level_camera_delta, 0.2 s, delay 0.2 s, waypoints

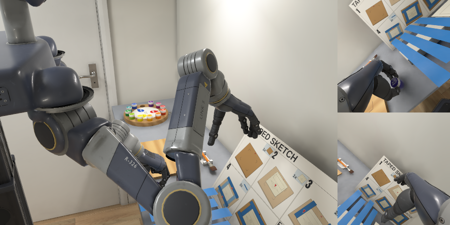R 154 369 654, 0 100 0, 90 0 43, 96, tips 15 -12 123, 21 106 124, 4 106 125, -13 107 122, -28 104 102. L -60 634 790, 1 100 1, -99 1 -13, 23, tips 14 -26 124, 25 -63 126, 6 -64 125, -10 -40 61, -21 -40 55. Base. Camera 673, -1 41 91, 100 2 0

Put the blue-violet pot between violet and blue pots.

R500500500500499500500 L500485505500500500486t502485496i498509497m500506498r500500497l500499497 B500500500
